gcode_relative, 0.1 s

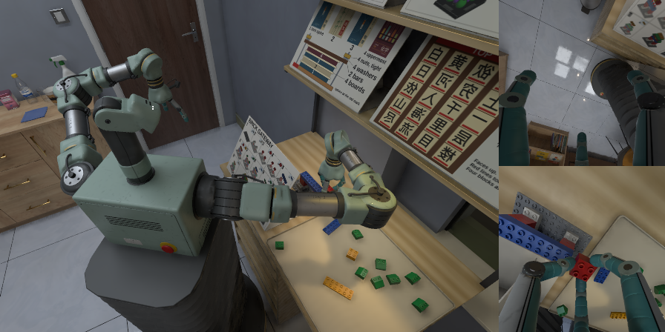R 375 -496 112, 0 1 -100, -78 -63 0, 27, tips 0 -19 144, 21 11 146, -20 10 145. L 483 180 336, 0 0 -100, 0 -100 0, 142, tips 0 82 147, 71 -41 147, -71 -41 147. Base. Camera -359 -390 944, 69 20 -70, 20 -98 -8

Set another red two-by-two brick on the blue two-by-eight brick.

T1 G91 G1 X16.0 Y16.1 Z2.4 A0.1 B0.0 C-0.2 S12.8
T1 M100 (middle) 0.0 1.1 0.0
